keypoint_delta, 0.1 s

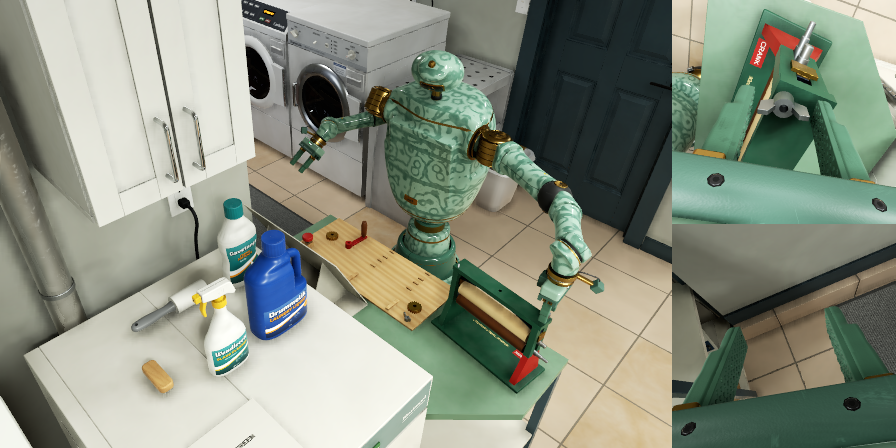R -151 1223 1972, -64 65 -41, -55 -1 84, 62. L 557 1042 979, -1 100 1, -66 0 -75, 46. Base. Camera 2098, 1 61 79, 100 -1 0

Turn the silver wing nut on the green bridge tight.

R500500500 L497498503501499500501500500
